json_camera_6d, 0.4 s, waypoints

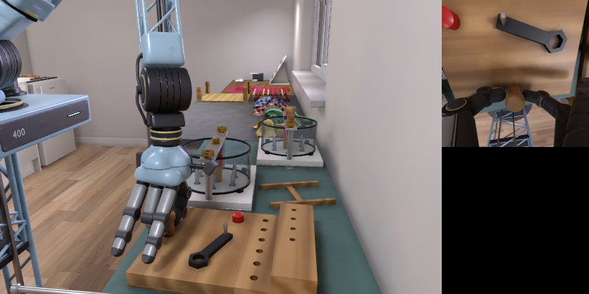R -107 164 706, -2 97 23, -34 21 -92, 28, tips 0 -29 158, 30 123 159, 0 22 160, -30 123 158. Camera 406, -1 -96 -29
{"arm": {"position": [-0.107, 0.164, 0.706], "rotation": [0.940, 0.093, -0.329, -0.342, 0.208, -0.916], "gripper": 0.028, "thumb": [0.000, -0.029, 0.158], "index": [0.030, 0.123, 0.159], "middle": [0.000, 0.022, 0.160], "ring": [-0.030, 0.123, 0.158]}}

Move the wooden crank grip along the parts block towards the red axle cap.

{"arm": {"position": [-0.107, 0.164, 0.706], "rotation": [0.940, 0.094, -0.329, -0.342, 0.208, -0.916], "gripper": 0.004, "thumb": [0.000, -0.023, 0.158], "index": [0.030, 0.125, 0.157], "middle": [0.000, 0.014, 0.160], "ring": [-0.030, 0.125, 0.157]}}
